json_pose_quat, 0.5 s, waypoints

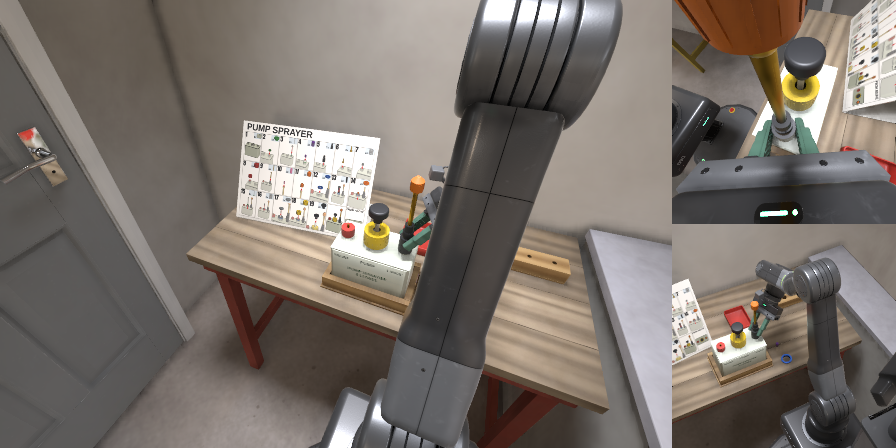R 453 94 178, -29 60 -74, 90 43 0, 31. Base. Camera -91 34 676, 69 30 -66, 40 -92 0
{"arm": {"position": [0.453, 0.094, 0.178], "rotation": [0.303, -0.500, -0.788, -0.191], "gripper": 0.031}, "base": [0.000, 0.000, 0.000]}

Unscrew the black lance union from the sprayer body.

{"arm": {"gripper": 0.052}, "base": [0.000, 0.000, 0.001]}
